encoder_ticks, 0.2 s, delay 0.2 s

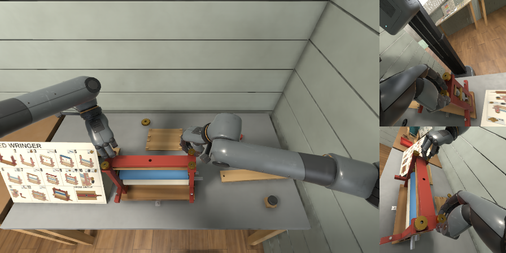R joints 39 50 -67 120 37 -54 31, 477 -10 283, -1 -1 -100, 64 77 -2, 16, tips 16 31 123, 25 64 124, 6 62 123, -14 43 56. L joints 52 67 -63 91 115 -92 -117, 476 296 289, 1 -1 -100, 83 55 0, 15, tips 18 -31 123, 25 -61 124, 6 -64 124, -14 -43 56. Torso joints 860. Base. Head 0 50. Camera 128 0 850, 64 0 -77, 0 -100 0
2496,2613,1287,3419,2467,1437,2397,16,16,31,123,25,64,124,6,62,123,-14,43,56,2636,2814,1333,3079,3351,999,719,15,18,-31,123,25,-61,124,6,-64,124,-14,-43,56,860,0,0,2048,2047,2622

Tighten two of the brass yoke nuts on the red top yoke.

2387,2423,1310,3383,2105,1076,2890,1,21,53,115,24,54,120,6,56,120,-14,43,56,2690,2746,1266,3104,3212,860,454,1,18,-49,117,25,-58,123,6,-55,121,-13,-43,56,861,0,0,2048,2047,2622
